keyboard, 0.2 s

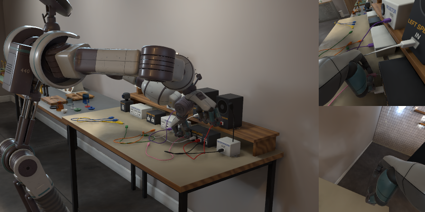R 227 533 1672, 21 97 15, 58 0 -81, 20, tips 24 30 133, 25 86 135, 9 54 93. L 144 752 2118, 36 93 9, 70 -21 -68, 0, tips 23 -46 133, 27 -72 136, 9 -56 79. Base. Camera 1571, 0 26 97, 100 0 0

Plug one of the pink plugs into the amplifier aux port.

R> x1 L> a2 s1
